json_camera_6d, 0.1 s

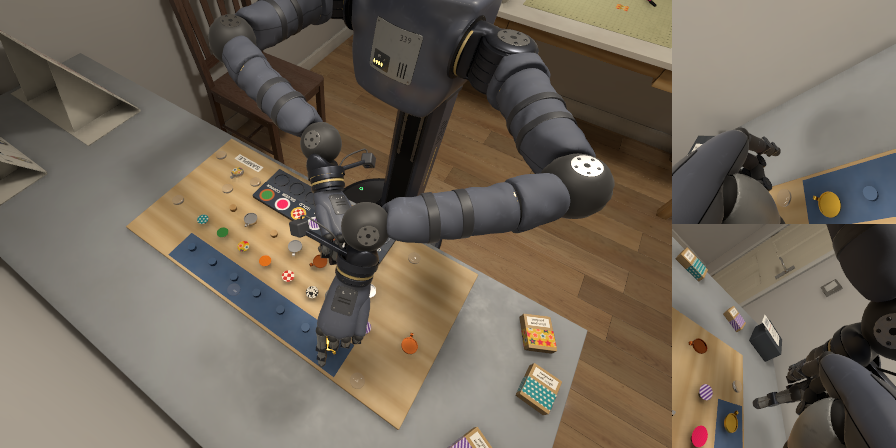R 4 75 656, -18 87 46, 51 49 -71, 72, tips 15 -12 123, 16 106 124, 6 44 74, -10 40 66, -21 39 59. L -5 188 637, -1 54 84, 32 -80 51, 72, tips 15 12 123, 16 -106 124, 6 -44 74, -10 -40 66, -21 -39 59. Base. Camera 1582, 1 -54 -84
{"right": {"position": [0.004, 0.075, 0.656], "rotation": [0.840, -0.108, 0.532, 0.511, 0.486, -0.709], "gripper": 0.072, "thumb": [0.015, -0.012, 0.123], "index": [0.016, 0.106, 0.124], "middle": [0.006, 0.044, 0.074], "ring": [-0.010, 0.040, 0.066], "little": [-0.021, 0.039, 0.059]}, "left": {"position": [-0.005, 0.188, 0.637], "rotation": [-0.948, -0.272, 0.167, 0.319, -0.797, 0.514], "gripper": 0.072, "thumb": [0.015, 0.012, 0.123], "index": [0.016, -0.106, 0.124], "middle": [0.006, -0.044, 0.074], "ring": [-0.010, -0.040, 0.066], "little": [-0.021, -0.039, 0.059]}, "base": [0.000, 0.000, 0.000]}

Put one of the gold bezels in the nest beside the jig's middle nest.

{"right": {"position": [0.019, 0.072, 0.676], "rotation": [0.922, -0.139, 0.361, 0.364, 0.628, -0.688], "gripper": 0.071, "thumb": [0.015, -0.012, 0.123], "index": [0.015, 0.106, 0.124], "middle": [0.006, 0.044, 0.075], "ring": [-0.010, 0.040, 0.067], "little": [-0.021, 0.039, 0.059]}, "left": {"position": [-0.005, 0.188, 0.637], "rotation": [-0.948, -0.272, 0.167, 0.319, -0.797, 0.513], "gripper": 0.071, "thumb": [0.015, 0.012, 0.123], "index": [0.016, -0.106, 0.124], "middle": [0.006, -0.044, 0.075], "ring": [-0.011, -0.040, 0.067], "little": [-0.021, -0.039, 0.059]}, "base": [0.000, 0.000, 0.000]}
